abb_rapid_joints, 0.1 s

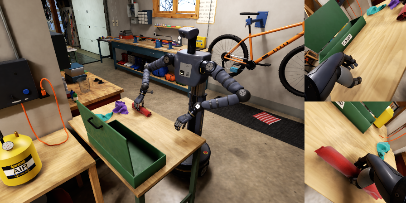R joints 5 64 -40 119 24 -51 49, 417 -289 31, -4 0 -100, 99 13 -4, 28, tips 17 26 124, 21 70 126, 4 69 125, -13 67 122, -28 66 109. L joints 33 70 -73 123 18 -34 53, 422 213 67, 11 -10 -99, -88 46 -14, 36, tips 14 -21 125, 21 -72 125, 4 -72 125, -13 -73 121, -27 -75 109. Torso joints 766. Base. Camera 1371 953 926, -59 -66 -46, -74 68 -2
T_ROB_R: MoveAbsJ [5.5,64.2,-40.1,119.4,24.1,-51.1,49.3], vmax, fine, tool0;
T_ROB_R: g_MoveTo 28.2;
T_ROB_R: Set_thumb [16.5,26.1,124.4];
T_ROB_R: Set_index [20.8,69.8,125.5];
T_ROB_R: Set_middle [3.5,68.9,124.6];
T_ROB_R: Set_ring [-12.6,67.2,122.3];
T_ROB_R: Set_little [-27.7,65.7,109.3];
T_ROB_L: MoveAbsJ [33.0,69.7,-72.6,123.5,17.9,-34.0,53.1], vmax, fine, tool0;
T_ROB_L: g_MoveTo 36.1;
T_ROB_L: Set_thumb [14.4,-21.4,124.6];
T_ROB_L: Set_index [21.3,-72.5,125.5];
T_ROB_L: Set_middle [3.8,-72.5,125.3];
T_ROB_L: Set_ring [-12.7,-73.0,121.3];
T_ROB_L: Set_little [-27.4,-75.3,109.4];
Set_torso [765.8];
Set_base [0.0,0.0,0.0];

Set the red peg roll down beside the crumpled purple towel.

T_ROB_R: MoveAbsJ [1.8,65.2,-39.3,120.2,19.8,-48.4,52.2], vmax, fine, tool0;
T_ROB_R: g_MoveTo 13.4;
T_ROB_R: Set_thumb [16.6,46.5,118.1];
T_ROB_R: Set_index [20.8,57.6,122.8];
T_ROB_R: Set_middle [3.9,65.7,123.6];
T_ROB_R: Set_ring [-12.2,63.4,121.3];
T_ROB_R: Set_little [-27.7,65.4,109.3];
T_ROB_L: g_MoveTo 36.4;
T_ROB_L: Set_thumb [14.6,-22.0,124.6];
T_ROB_L: Set_index [21.3,-72.6,125.5];
T_ROB_L: Set_middle [3.8,-72.6,125.3];
T_ROB_L: Set_ring [-12.7,-72.2,121.2];
T_ROB_L: Set_little [-27.4,-75.5,109.4];
